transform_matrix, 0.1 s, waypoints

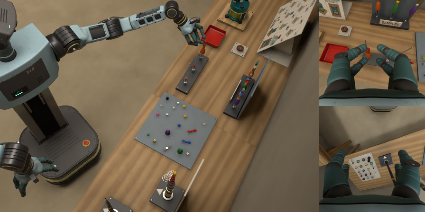R 499 -172 1132, 0 0 -100, 0 100 0, 112, tips 19 -66 131, 19 66 131, -19 66 131, -19 -66 131. L 353 806 973, 65 35 -67, 48 -88 0, 21, tips 19 19 131, 19 -18 131, -19 -18 131, -19 19 131. Base. Camera 966 -86 2239, -32 34 -88, 66 75 5
right matrix: -1.000 0.000 -0.003 0.499 0.000 1.000 -0.001 -0.172 0.003 -0.001 -1.000 1.132; gripper: 0.112; thumb: 0.019 -0.066 0.131; index: 0.019 0.066 0.131; middle: -0.019 0.066 0.131; ring: -0.019 -0.066 0.131
left matrix: 0.592 0.479 0.648 0.353 0.324 -0.878 0.353 0.806 0.738 0.001 -0.675 0.973; gripper: 0.021; thumb: 0.019 0.019 0.131; index: 0.019 -0.018 0.131; middle: -0.019 -0.018 0.131; ring: -0.019 0.019 0.131
base: 0.000 0.000 0.000

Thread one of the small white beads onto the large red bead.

right matrix: -1.000 0.000 -0.001 0.499 0.000 1.000 0.000 -0.172 0.001 0.000 -1.000 1.132
left matrix: 0.555 0.377 0.742 0.362 0.227 -0.926 0.301 0.702 0.800 0.001 -0.600 0.959; middle: -0.019 -0.019 0.131
